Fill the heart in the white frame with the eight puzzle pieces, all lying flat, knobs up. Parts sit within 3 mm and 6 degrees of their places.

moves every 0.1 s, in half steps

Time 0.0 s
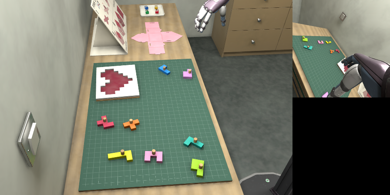C542 R558619477500600500409500458080t513490603i518589604m503590605r489590602l476588586e619524501

R500500497
hold
Ri501500500r500491501l500498501
Rm501500500r500464495l502480506
Ri502500500m502500500r502446473l505455497
Rr502456456l506448473
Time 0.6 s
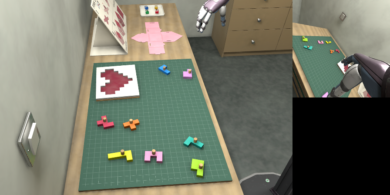C542 R558619477500600500409500458080t513490603i519589604m504590605r489554597l478567591e619524501

Rl504466460
hold
Rl500500487
Rr500500498l501500498
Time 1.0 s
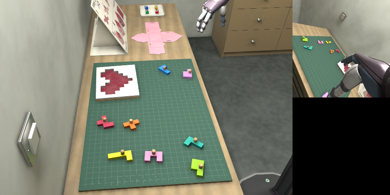C542 R558619477500600500409500458080t513489603i520589604m505590605r491533559l482532552e619524501

Rr500500498l500500498 B500499503
B501496512
Rr500500498 B503492525
B504488539
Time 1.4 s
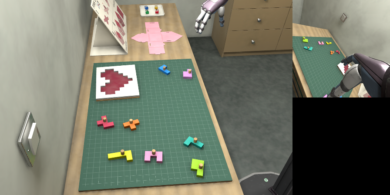C542 R556619475500600500411500455080t513489603i520589604m505590605r491533557l482532551e614524501

B505484550
Rr500500499 B506481559
B508479567
B509477574
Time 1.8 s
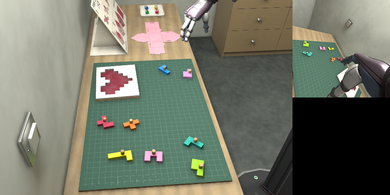C542 R540619462500600500420500440080t513489603i520589604m505590605r491533556l482532550e594524497

B509476578
B509475581
B509476580
B509476577
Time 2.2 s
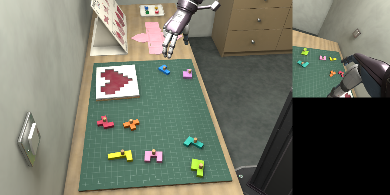C542 R522620438500600500435500424080t513489603i520589604m505590605r491533556l482532550e567524485

B509477572
B508479565
B507482558
B505486548
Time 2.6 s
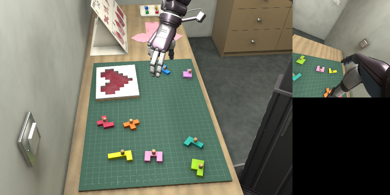C542 R512620416500600500451500413080t513489603i520589604m505590605r491533556l482532550e547524470

B504489536
B502493523
B501497511
hold
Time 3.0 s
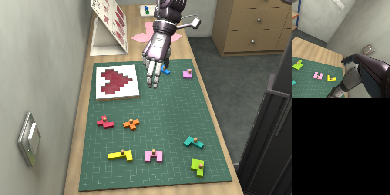C542 R509620406500600500458500409080t513489603i520589604m505590605r491533556l482532550e540524464

hold
hold
hold
hold
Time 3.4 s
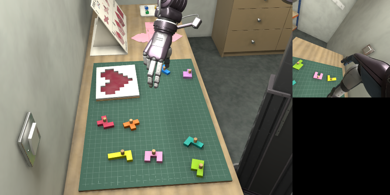C542 R509619407500600500458500409080t513489603i520589604m505590605r491533556l482532550e540524464

R501502498
R502508497e498508499
R502518497e498518499
R501528498e500530497
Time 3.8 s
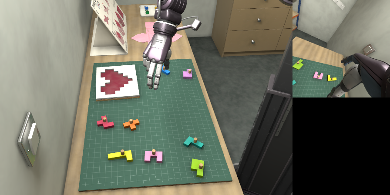C542 R509621407500600500458500409080t513489603i520589604m505590605r491533556l482532550e540526464

R501538498e500538500
R501548498e499548502
R502556497e495558503
R501554498e495556503
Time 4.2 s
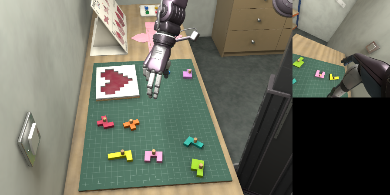C542 R509631407500600500458500409080t513489603i520589604m505590605r491533556l482532550e539536464

R501544498e497546500
R501540498e500540500
R504542498e500544500
R504542498e500542497
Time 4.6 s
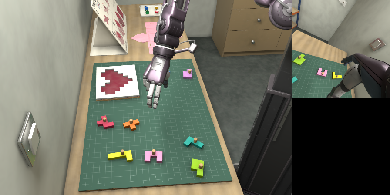C542 R509640407500600500458500409080t513489603i520589604m505590605r491533556l482532550e539545465

R501542498e500544497
R501542498e500542497
R501544498e498546499
R502542497e498542499
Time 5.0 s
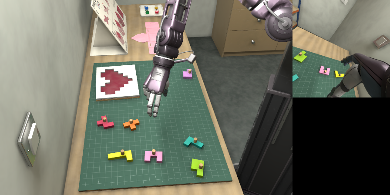C542 R509649407500600500458500409080t513489603i520589604m505590605r491533556l482532550e539554465

R502540497e498542499
R501542498e498544499
R501542498e500542497
R501546498e498546499
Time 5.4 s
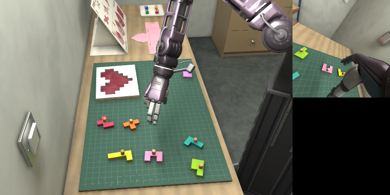C542 R509658407500600500458500409080t513489603i520589604m505590605r491533556l482532550e539562464

R501544498e498544499
R501542498e500544500
R501542498e500544500
R501542498e500544500
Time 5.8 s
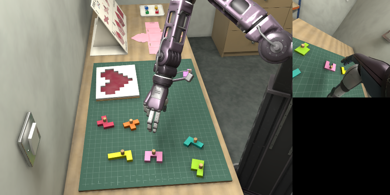C542 R509666407500600500458500409080t513489603i520589604m505590605r491533556l482532550e539571465

R501542498e498544499
R501542498e500542497
R502536497e502536494
R502526497e505526494
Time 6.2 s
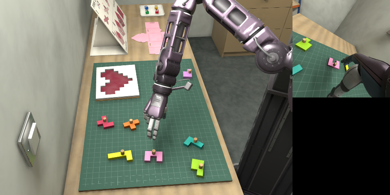C542 R509675407500600500458500409080t513489603i520589604m505590605r491533556l482532550e540580464

R503516500e502514494
hold
hold
hold
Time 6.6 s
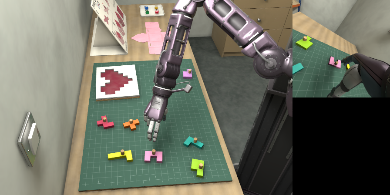C542 R509677407500600500458500409080t513489603i520589604m505590605r491533556l482532550e540581464

hold
R509500492500490500500t500503501i500496501m500496500
R518500484500480500500t500512501i500485501m500488500
R527500475500464500500m500488500
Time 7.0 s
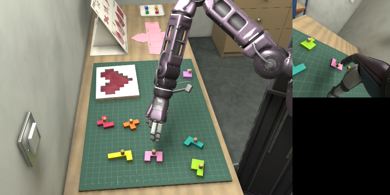C542 R511677405500600500467500406071t513496605i520579606m505582605r491533556l482532550e539580462

R535500469500452500500t500513500i500489500m500488500
R541500464500442500500t500511500i500490500m500488500
R545502459500438500500t500513500i500488500m500488500
R548502459500436500500t500514500i500489500m500488500
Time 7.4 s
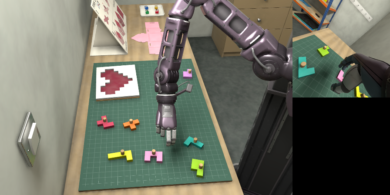C542 R519677398500600500506500400043t513511605i520565606m505568605r491533556l482532550e535576450

R548500459500436500500t500512500i500489500m500488500
R549498457500436500500t500509500i500494500m500495500
R548500459500436500500t500503500i500496500m500495500
R548500459500434500500t500499500m500499500
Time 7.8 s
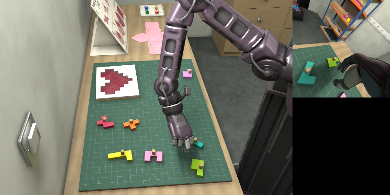C542 R529677389500600500550500413025t513521605i520557606m505559605r491533556l482532550e532575437

R548500459500436500500t500506499i500495499m500495499r500501499l500500499
R548500459500436500500t500501500i500499500m500499500
R548500459500436500500t500508498i500496499m500496499
R542504462500440500500t500499500i500502500m500500501l501500500
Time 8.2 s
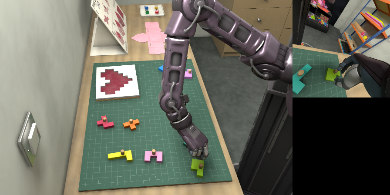C542 R538677381499600500583501444017t513525604i520554605m505556605r491534555l482532550e530575423

R539510467500448497500
R528518477500464497500m500501500e487524465
R517520488498480499500e485526486
R508514496499492502500e490518497
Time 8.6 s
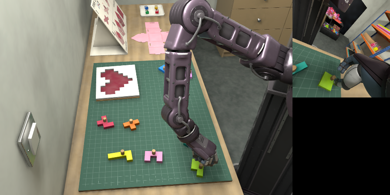C542 R543680377500600500593500464021t513522604i520557605m505556605r491534555l482533550e528579414

hold
hold
R503500500
hold
R500504500
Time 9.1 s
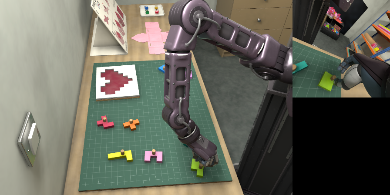C542 R543681377500600500593500464021t513522604i520557605m505556605r491534555l482533550e528579414

R499512502
R498520503
R499526502
R502526501t500505500i500496500m500496500
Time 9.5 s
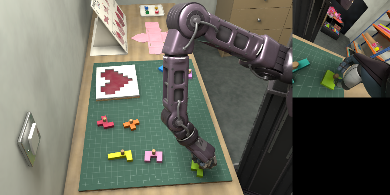C542 R542684377500600500593500464021t513522604i520557605m505556605r491534555l482533550e526582414

R503520500
R503510500i500495500m500496500
R503504500t500504500i500495500m500495500
Rt500504500i500495500
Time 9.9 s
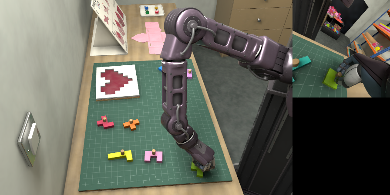C542 R542687377500600500593500464011t513527604i520551605m505552605r491534555l482533550e525585413

Ri500495500m500495500
Ri500495500m500495500
Ri500499500m500499500
Rt500504499i499499499m500499499r500500499l500500499
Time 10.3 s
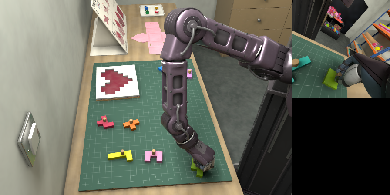C542 R543687377500600500593500464007t513528605i520548606m505548606r491534555l482533550e525585413

Rr500500498
Rt501506498i500497499m500497499l500500498
Rr500500498
hold
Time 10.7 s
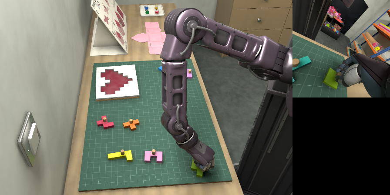C542 R543687377500600500593500464006t513530604i521548605m505548606r492534553l482533548e525585413

R503498500
Rt500505499r500501499l500501499
hold
R503500500
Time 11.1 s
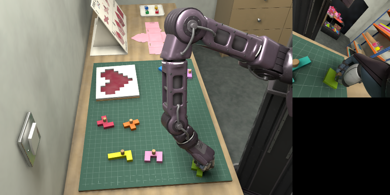C542 R543687377500600500593500464005t513530604i521547605m505548606r492535552l482533547e525585413

R503496500
R503482500
R502462501500502500500
R494444508500512500500
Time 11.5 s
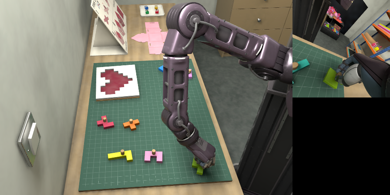C542 R543682378500600500593500463005t513530604i521547605m505548606r492535552l482534547e526582414

R485438519500526500500
R473452535500542500500
R466474544500556500500
R462492549501562498500
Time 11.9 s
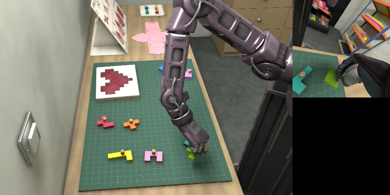C542 R537674385500600500577500436005t513530604i521547605m505548606r492535552l482534547e531574427

R462498549500564500500
R462500549500564500500
R463500547502564501500
R462500549502562501500
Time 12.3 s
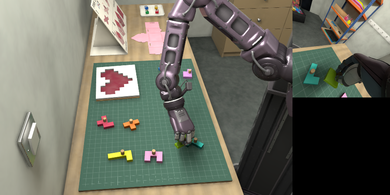C542 R530674393500600499546499411005t513530604i521547605m505548606r492535552l482534547e534574442

R460500548502564501500
R460500548500564500500
R462498546500564500500
R460498548502564501500
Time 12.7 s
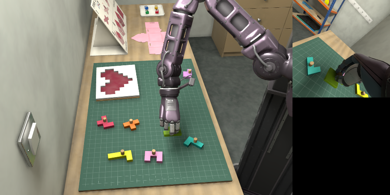C542 R520674405500600499497499400005t513530604i521547605m505548606r492535552l482534547e539575455

R462498549503562500500
R462500549503562500500
R462500546502564501500
R462500546502564501500
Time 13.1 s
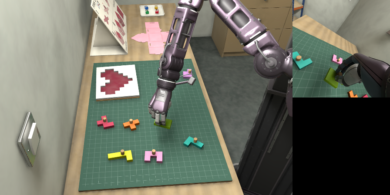C542 R512674415500600500455500411004t513530604i521547605m505548606r492535552l482534547e545577466

R460500548500564500500
R460500548500564500500
R462498546502564501500
R462498546502564501500
